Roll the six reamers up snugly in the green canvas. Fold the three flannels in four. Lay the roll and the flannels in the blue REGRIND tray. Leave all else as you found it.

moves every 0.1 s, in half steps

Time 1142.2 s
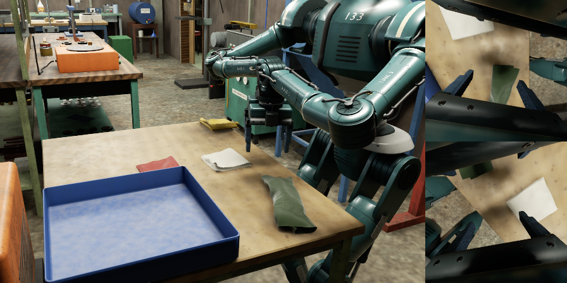C522 R541611526500600501400500500096e507567590 L540611498500600500600500501096e570566430

B503510503
B503510502
B502510502
B502510502
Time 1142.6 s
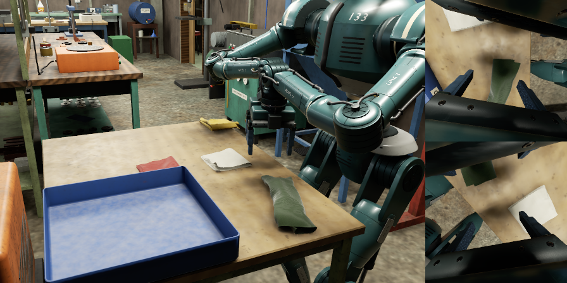C522 R542611520500600501400500499096e507567585 L542611492500600500600500502096e572566425

B502509503
B502509503
B502508502
B502508501
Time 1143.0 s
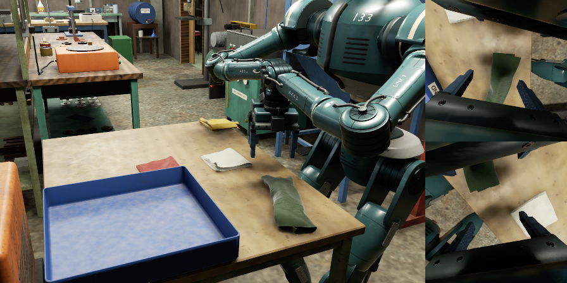C522 R542611516500600501400500498096e508567580 L543611488500600500600500502096e573566421

B502507501
B501506502
B501505502
B501504501
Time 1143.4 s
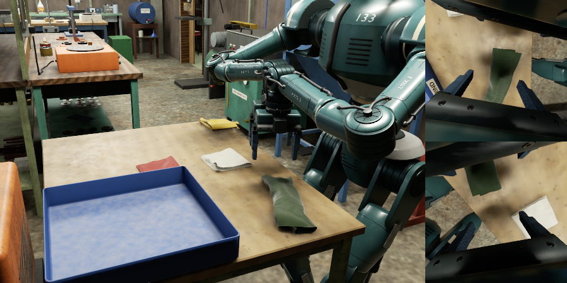C522 R543611513500600501400500498096e508567577 L544611485500600500600500503096e574566418

B501503501
B501502501
B501502500
hold
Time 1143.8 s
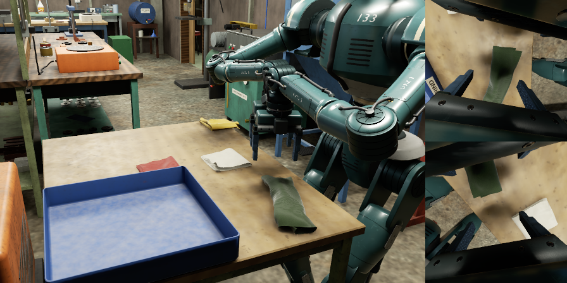C522 R543611511500600501400500497096e508567576 L544611484500600500600500503096e575566417

hold
hold
hold
hold
hold
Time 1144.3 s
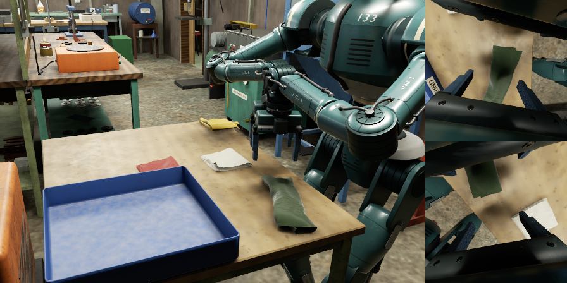C522 R543611511500600501400500497096e508567576 L544611484500600500600500503096e575566417

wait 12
R501500497 L501500497
R501500493 L501500493
R502500481500498500500 L504502482
R504502469 L509504469500498500500
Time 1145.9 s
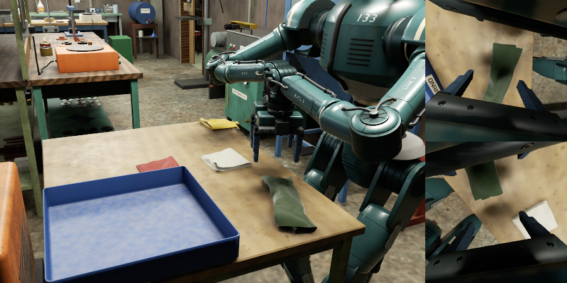C522 R544611509500600501400500497096e508568574 L545611481500600500600500503096e576565415

R508502453500496500500 L514506453500496500500
R509502442e495496436 L515506441500496500500
R510506435500496500500e491484428 L517510436500496500500
R511512432e497490432 L518516433
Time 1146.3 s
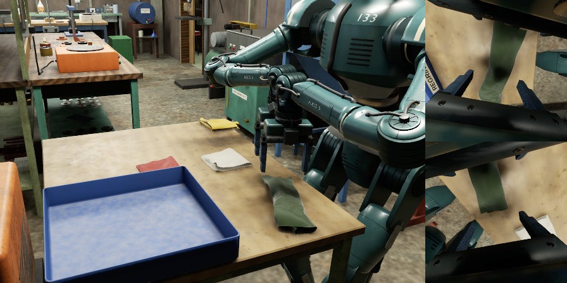C522 R546612496500600501400500494096e507567561 L548613469500600500600500506096e585564406

R512520436497498499500 L517522436500498500500
R513524442497498499500 L515526441
R511524454 L511526454
R508520467 L508522467
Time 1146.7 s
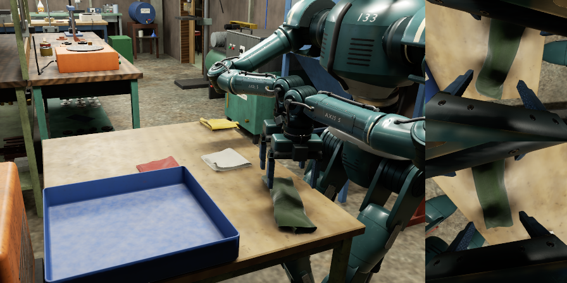C522 R548616486501600500400501493096e510569549 L551617458500600500600500507096e596563399

R505514479 L505514479
L502506490
R501502497
hold
L500500500
hold
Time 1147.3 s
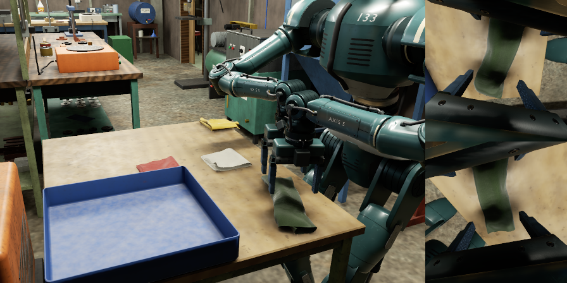C522 R549618483501600500400501493096e511570547 L552619455500600500600500507096e599563398

R500500500500500500493 L500500500500500500493
hold
R503500501500500500493 L502502499500500500493
R504502500 L504502500500500500493
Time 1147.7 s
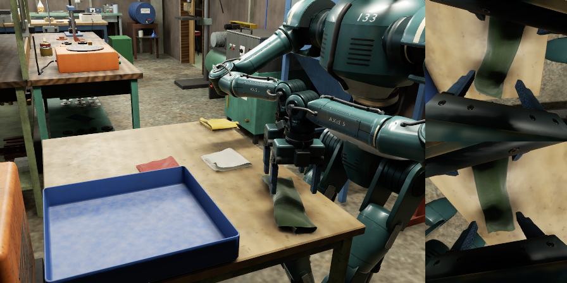C522 R549618483501600500400501493084e511570547 L552619455500600500600500507088e599563398

R504504500501500502493 L506504499
R504504500 L506504499500500500493
R507504501500500500493 L506504499
R507504501 L504504500500500500493
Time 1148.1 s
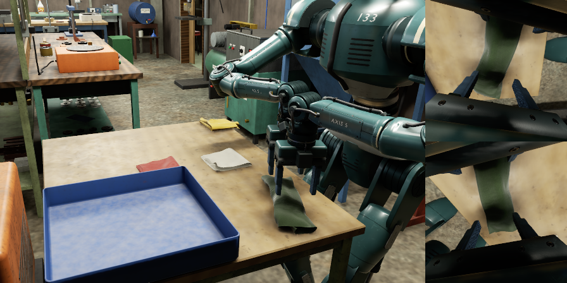C522 R550619483500600500400500493070e511570546 L553620455500600500600500507071e600564397

R507504501500500500493 L505506502
R505504502 L507506501500500500493
R505504502500500500493 L507504501
R506504499 L506504499500500500493
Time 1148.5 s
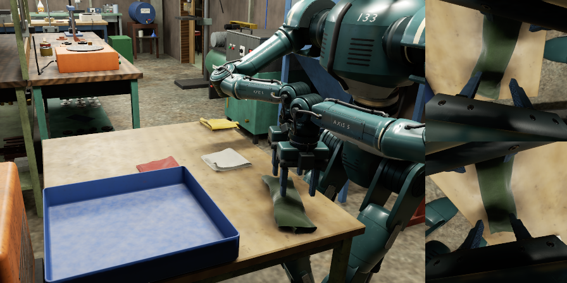C522 R552620483500600500400500493056e512571546 L555621455500600500600500507056e601564397

R506506499500500500493 L506506499
R506508499 L507508501500500500493
R507510501500500500493 L505510502
R507512501 L505512502500500500493
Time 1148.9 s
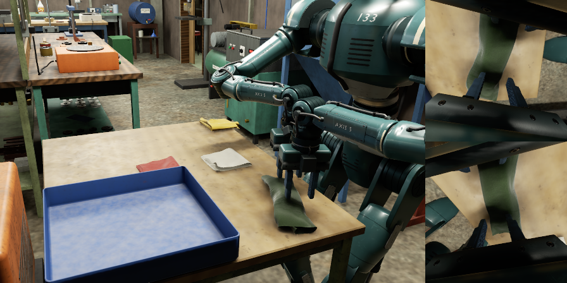C522 R553622483500600500400500493042e513572546 L556623456500600500600500507042e602565397

R507512501500500500493 L506512499
R504508500 L504508500498500501493
R502506499500500500493 L502504499
L500502500500500500493
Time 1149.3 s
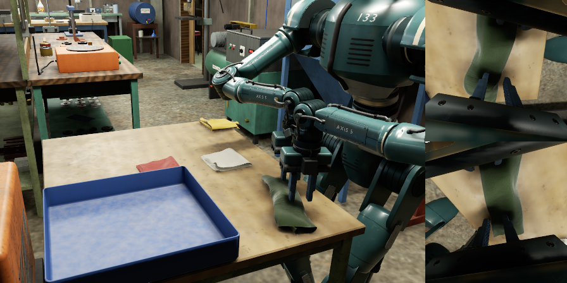C522 R554624483500600500400500493028e513573545 L557624456499600499600501507028e602565397

R500500500500500500493 L502502499
L500500500500500500493
R500500500500500500493 L500500500
L500500500500500500493
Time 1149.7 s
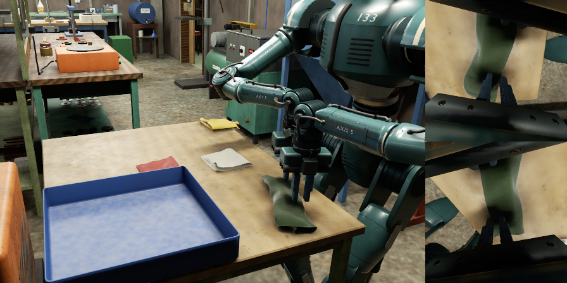C522 R554624483500600500400500493014e513573545 L557625455500600499600500507014e602566397

R500500500500500500495
L500500500500500500496
R500500500500500500497
L500502500500500500497
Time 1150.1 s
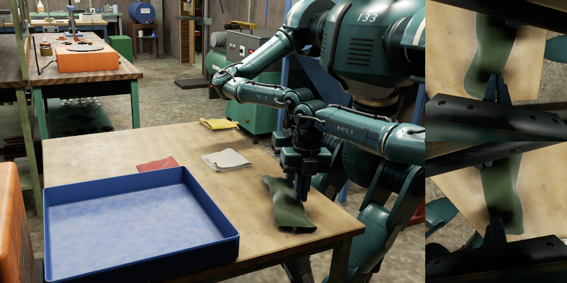C522 R554624483500600500400500493000e513573545 L557625455500600499600500507004e602566397

R500502500
R500504500 L500502500
R500504500 L500502500
R500504500
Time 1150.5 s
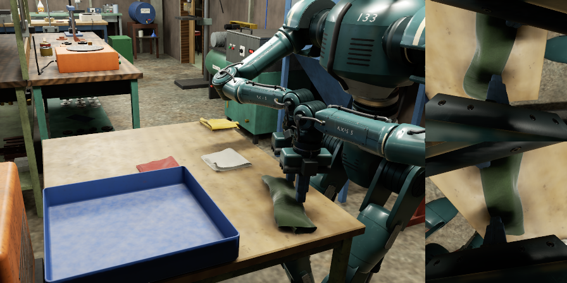C522 R554624483500600500400500493000e514573545 L557625455500600500600500507000e603566397

L500502500
L500502500
hold
hold
R500502500
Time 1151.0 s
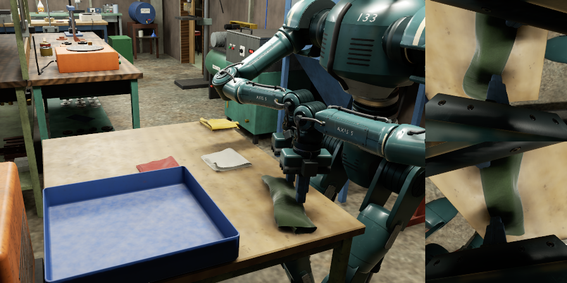C522 R554625483500600500400500493000e514574546 L557625455500600500600500507000e603566397

L500502500
R500504500 L500504500
R500506500 L500508500
R500510500 L500508500
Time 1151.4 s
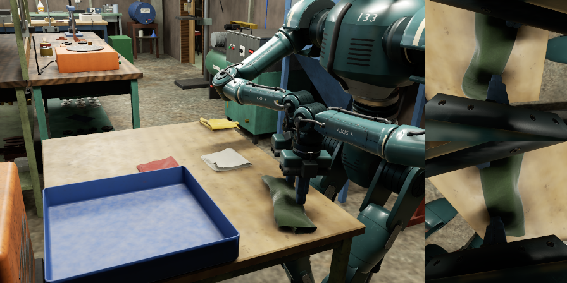C522 R554625483500600500400500493000e514574546 L557626455500600500600500507000e603566397

R500510500 L500510500
R500510500 L500510500
R501508502 L500508500
hold
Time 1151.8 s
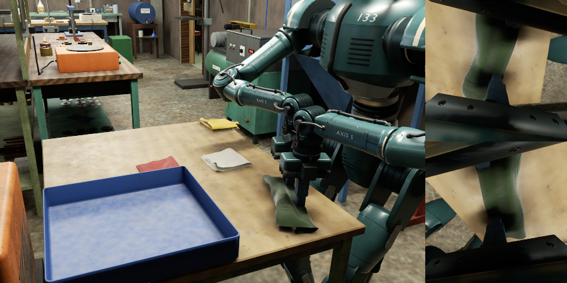C522 R554627483500600500400500493000e514575546 L557628455500600500600500507000e603567398

R500500500 L500500500
hold
hold
hold
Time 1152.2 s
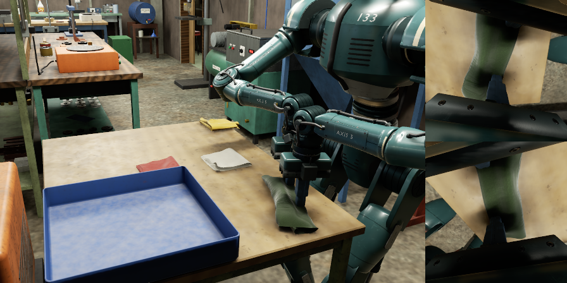C522 R554627483500600500400500493000e514575546 L557628455500600500600500507000e603567398

hold
hold
hold
hold
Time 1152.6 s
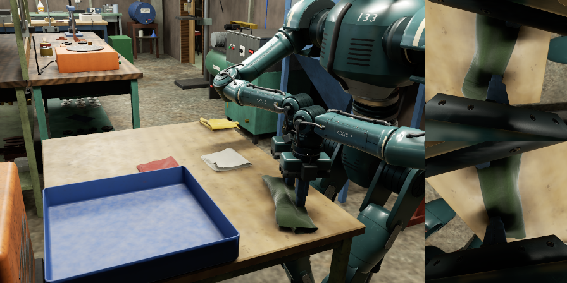C522 R554627483500600500400500493000e514575546 L557628456500600500600500507000e603567398

R500502500
L500502500
hold
R500504500
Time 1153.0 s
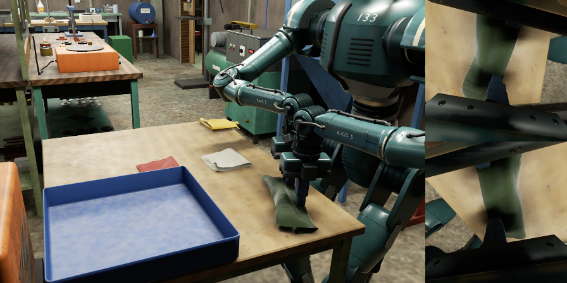C522 R554627483500600500400500493000e514575546 L557628456500600499600500507000e603567398

hold
hold
hold
R498502501
L497502499
